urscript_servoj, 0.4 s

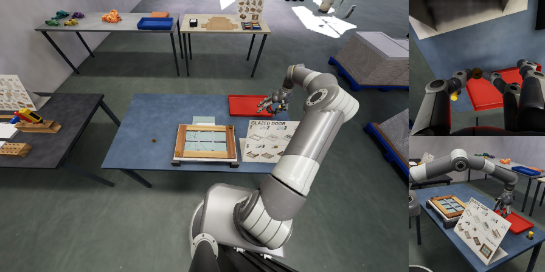R joints 27 59 27 59 -48 80 -107, 751 -171 979, -1 1 -100, 12 99 0, 18, tips 0 -22 175, 30 95 177, 0 20 178, -30 97 176. Torso joints 824. Base. Head 11 57. Camera 9 170 1680, 53 11 -84, 19 -98 0
servoj([0.4753, 1.0317, 0.4765, 1.0379, -0.8321, 1.3903, -1.8758])
rq_move(225)
set_thumb([0.000, -0.022, 0.175])
set_index([0.030, 0.095, 0.177])
set_middle([0.000, 0.020, 0.178])
set_ring([-0.030, 0.097, 0.176])
set_torso([0.824])
set_base([0.000, 0.000, 0.0000])
set_head([0.1945, 0.9956])

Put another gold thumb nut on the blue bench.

servoj([0.4722, 1.1857, 0.4661, 1.0483, -0.8341, 1.1906, -1.7779])
rq_move(250)
set_thumb([0.000, -0.009, 0.170])
set_index([0.030, 0.094, 0.177])
set_middle([0.000, -0.002, 0.169])
set_base([0.000, 0.000, -0.0001])
set_head([0.1933, 0.9960])
